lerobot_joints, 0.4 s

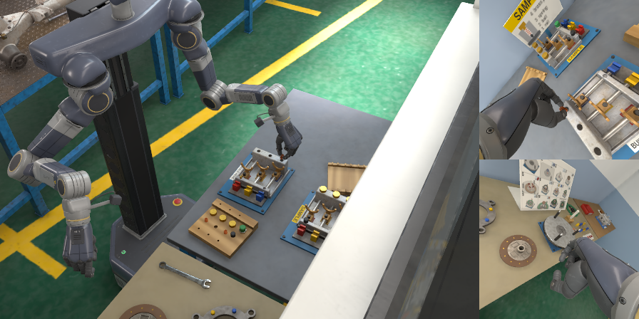R joints 107 53 -78 111 34 -83 39, 356 -521 221, 0 0 -100, 67 -75 0, 10, tips 18 29 106, 18 65 108, 6 43 74, -10 40 66, -21 39 59. L joints 42 19 -40 97 16 -87 -4, 471 244 102, -22 1 -98, -97 10 22, 0, tips 16 -35 124, 16 -57 126, 7 -44 68, -10 -41 60, -22 -40 54. Torso joints 621. Base. Camera 1122 -849 1358, -43 55 -71, 80 60 -2
{"right_j1.pos": 107.0, "right_j2.pos": 53.2, "right_j3.pos": -77.9, "right_j4.pos": 110.9, "right_j5.pos": 33.8, "right_j6.pos": -82.9, "right_j7.pos": 38.7, "right_grip.pos": 11, "right_thumb_x.pos": 17.6, "right_thumb_y.pos": 29.0, "right_thumb_z.pos": 106.3, "right_index_x.pos": 17.7, "right_index_y.pos": 65.1, "right_index_z.pos": 108.2, "right_middle_x.pos": 6.3, "right_middle_y.pos": 43.2, "right_middle_z.pos": 73.8, "right_ring_x.pos": -9.6, "right_ring_y.pos": 40.3, "right_ring_z.pos": 65.5, "right_little_x.pos": -21.3, "right_little_y.pos": 39.2, "right_little_z.pos": 59.2, "left_j1.pos": 42.3, "left_j2.pos": 19.1, "left_j3.pos": -39.7, "left_j4.pos": 96.7, "left_j5.pos": 15.6, "left_j6.pos": -86.9, "left_j7.pos": -4.5, "left_grip.pos": 1, "left_thumb_x.pos": 15.8, "left_thumb_y.pos": -35.2, "left_thumb_z.pos": 124.1, "left_index_x.pos": 16.1, "left_index_y.pos": -57.4, "left_index_z.pos": 126.3, "left_middle_x.pos": 6.5, "left_middle_y.pos": -44.0, "left_middle_z.pos": 67.9, "left_ring_x.pos": -10.0, "left_ring_y.pos": -41.1, "left_ring_z.pos": 60.3, "left_little_x.pos": -21.7, "left_little_y.pos": -40.5, "left_little_z.pos": 54.5, "t1.pos": 620.6, "forward.pos": 0.0, "left.pos": 0.0, "turn_left.pos": 0.0}

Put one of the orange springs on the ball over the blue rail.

{"right_j1.pos": 107.0, "right_j2.pos": 53.2, "right_j3.pos": -77.9, "right_j4.pos": 110.9, "right_j5.pos": 33.8, "right_j6.pos": -82.9, "right_j7.pos": 38.7, "right_grip.pos": 11, "right_thumb_x.pos": 17.6, "right_thumb_y.pos": 29.1, "right_thumb_z.pos": 106.3, "right_index_x.pos": 17.8, "right_index_y.pos": 65.0, "right_index_z.pos": 108.1, "right_middle_x.pos": 6.2, "right_middle_y.pos": 43.4, "right_middle_z.pos": 73.4, "right_ring_x.pos": -9.6, "right_ring_y.pos": 40.4, "right_ring_z.pos": 65.5, "right_little_x.pos": -20.6, "right_little_y.pos": 38.8, "right_little_z.pos": 59.3, "left_j1.pos": 42.4, "left_j2.pos": 18.6, "left_j3.pos": -39.5, "left_j4.pos": 95.5, "left_j5.pos": 16.0, "left_j6.pos": -85.4, "left_j7.pos": -5.0, "left_grip.pos": 0, "left_thumb_x.pos": 16.1, "left_thumb_y.pos": -40.1, "left_thumb_z.pos": 122.7, "left_index_x.pos": 16.9, "left_index_y.pos": -52.0, "left_index_z.pos": 124.8, "left_middle_x.pos": 6.5, "left_middle_y.pos": -44.0, "left_middle_z.pos": 68.0, "left_ring_x.pos": -10.1, "left_ring_y.pos": -41.1, "left_ring_z.pos": 60.4, "left_little_x.pos": -20.8, "left_little_y.pos": -40.6, "left_little_z.pos": 53.8, "t1.pos": 620.6, "forward.pos": 0.2, "left.pos": 0.0, "turn_left.pos": 0.0}
